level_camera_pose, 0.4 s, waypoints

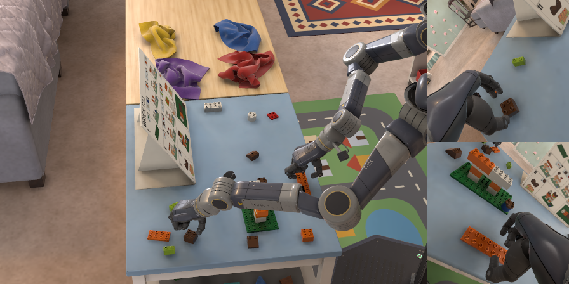R 271 1352 1341, 0 100 -1, -100 0 -8, 27, tips 16 18 107, 16 76 107, 7 43 74, -10 40 66, -21 39 60. L -82 1327 1121, 0 100 0, 90 0 -44, 43, tips 15 -18 124, 24 -76 125, 6 -75 125, -10 -40 66, -22 -39 59. Base. Camera 2138, -1 66 75, 100 1 0
R568838585500600499400500492027t500500500i500500500m500500500r500500500l500500500 L479832530500600500590500456043t500500500i500500500m500500500r500500500l500500500 B500500500

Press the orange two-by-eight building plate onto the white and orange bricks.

R568846585500600499400500492027i500499500 Lt500501500m500499500
